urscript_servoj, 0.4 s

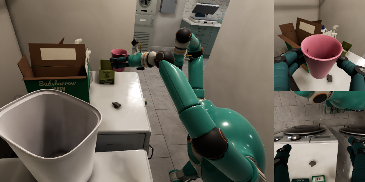R joints 40 144 35 98 -23 113 137, 261 -242 260, 0 0 -100, 0 100 0, 126, tips 0 -75 146, 12 74 147, -12 74 147. L joints 156 40 -75 71 -87 51 -56, 564 -171 390, 65 -68 -34, -73 -69 0, 56, tips 0 39 145, 12 -34 146, -12 -34 146. Torso joints 384. Camera 601 517 702, -16 -81 -57, -99 12 10
servoj([0.7038, 2.5188, 0.6087, 1.7126, -0.4052, 1.9807, 2.3916]) # right
rq_move(0) # right
set_thumb([0.000, -0.075, 0.146]) # right
set_index([0.012, 0.074, 0.147]) # right
set_middle([-0.012, 0.074, 0.147]) # right
servoj([2.7289, 0.6944, -1.3085, 1.2306, -1.5247, 0.8885, -0.9710]) # left
rq_move(142) # left
set_thumb([0.000, 0.039, 0.145]) # left
set_index([0.012, -0.034, 0.146]) # left
set_middle([-0.012, -0.034, 0.146]) # left
set_torso([0.384])

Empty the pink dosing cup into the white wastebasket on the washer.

servoj([0.7041, 2.5178, 0.6084, 1.7135, -0.4052, 1.9804, 2.3921]) # right
servoj([2.6568, 0.5940, -1.2584, 1.3260, -1.5230, 0.7647, -0.9871]) # left
rq_move(172) # left
set_thumb([0.000, 0.027, 0.143]) # left
set_index([0.012, -0.023, 0.144]) # left
set_middle([-0.012, -0.023, 0.145]) # left
